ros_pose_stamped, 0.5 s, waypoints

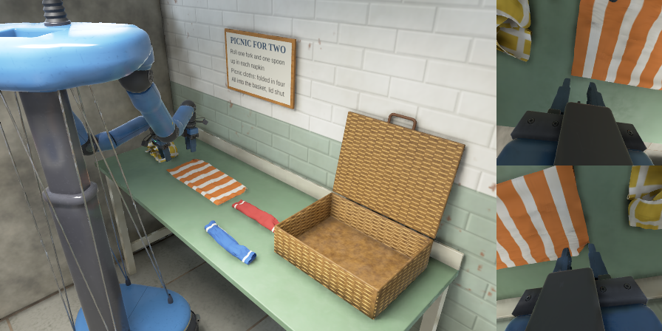R 605 -172 912, -3 3 -100, 62 78 0, 35. L 484 -83 913, 14 -11 -98, -59 -81 0, 35. Base. Camera -1116 -881 1772, 86 20 -47, 21 -98 -3
right_pose: {position: {x: 0.6054, y: -0.1720, z: 0.9118}, orientation: {x: -0.329, y: -0.944, z: -0.008, w: 0.017}}
right_gripper: {position: 0.0350}
left_pose: {position: {x: 0.4838, y: -0.0832, z: 0.9130}, orientation: {x: 0.947, y: -0.309, z: 0.085, w: 0.029}}
left_gripper: {position: 0.0346}
base: {forward: 0.0000, left: 0.0000, turn_left: 0.000}

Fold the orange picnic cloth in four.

right_pose: {position: {x: 0.6085, y: -0.1674, z: 0.8555}, orientation: {x: -0.320, y: -0.947, z: 0.011, w: 0.013}}
right_gripper: {position: 0.0340}
left_pose: {position: {x: 0.4912, y: -0.0853, z: 0.8567}, orientation: {x: 0.950, y: -0.305, z: 0.052, w: 0.032}}
